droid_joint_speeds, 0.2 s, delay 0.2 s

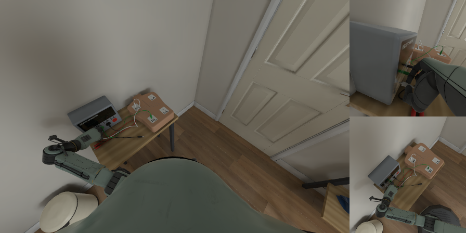R joints -68 32 73 -52 -99 111, 485 510 38, 40 19 -90, 67 -73 14, 0, tips 21 46 128, 26 69 131, 8 54 76, -14 52 67. Torso joints 557. Base. Camera 104 -3 749, 60 -2 -80, -3 -100 0

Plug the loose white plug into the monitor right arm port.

[0.05, 0.36, -0.50, 0.13, -0.24, -0.11, 1.00, 0.006, 0.007, -0.006, 0.002, -0.005, -0.003, 0.000, 0.000, 0.000, 0.000, 0.000, 0.000, -0.001, 0.000, 0.000, 0.00]
